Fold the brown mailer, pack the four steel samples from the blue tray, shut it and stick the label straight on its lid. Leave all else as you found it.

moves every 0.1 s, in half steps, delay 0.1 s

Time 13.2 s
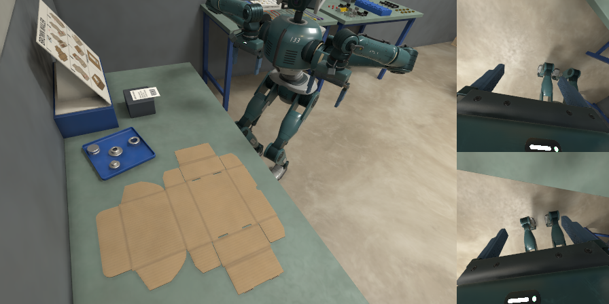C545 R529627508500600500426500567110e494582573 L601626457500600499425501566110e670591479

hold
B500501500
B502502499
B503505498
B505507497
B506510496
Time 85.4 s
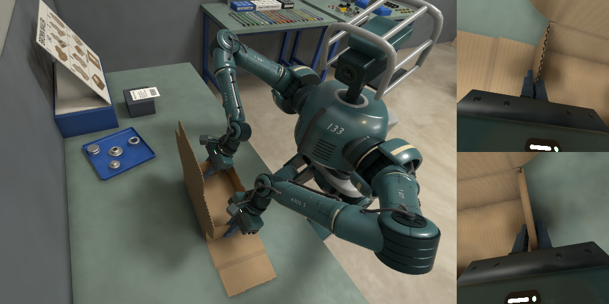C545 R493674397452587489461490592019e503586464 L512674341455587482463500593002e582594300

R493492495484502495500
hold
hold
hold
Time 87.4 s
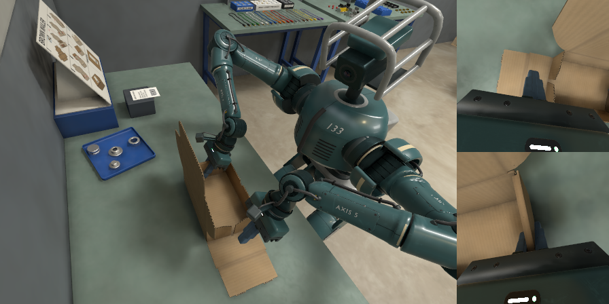C545 R492674396457589483462500593009e502589470 L522653323456588483463500593000e606588293

L518526443511498469500
L518528443512498467500
L518528443512500467500
L519528445511500469500e487526493
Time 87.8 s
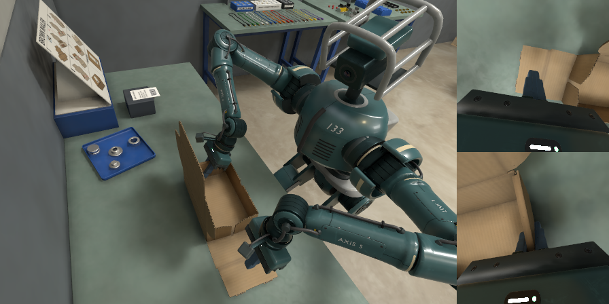C545 R492674396457589483462500593009e502589470 L527658310478597492463500593000e609593291

L517534451512500471500
L514542457510500472500
L509558473505500484500
L503568487
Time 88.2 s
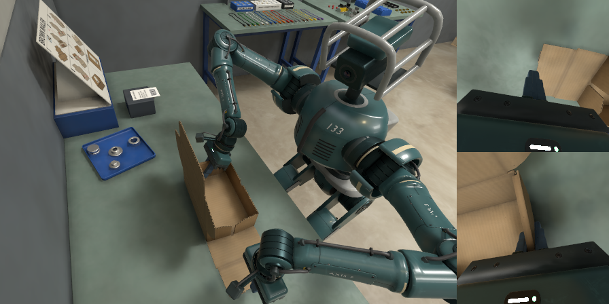C545 R492674396457589483462500592009e502589470 L531667300499600500463500593000e605598290

L500552496
L499530498
L497518499
L497514499
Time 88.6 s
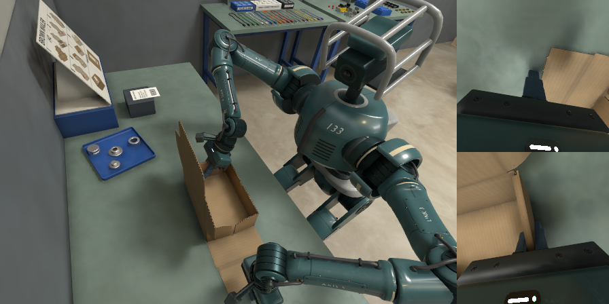C545 R492674396457589483462500592009e502589470 L531677299500600500463500593000e604603289

hold
hold
L504506503
L506504508501498497500
L502504517501498497500e499510498
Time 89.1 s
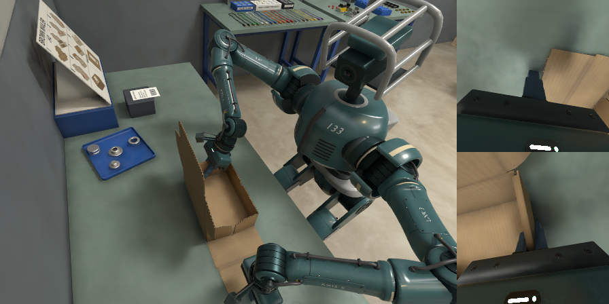C545 R492674396457589483462500592009e502589470 L531677299499600500463500593000e604603289

L494506523e493512499
L493506517
hold
hold
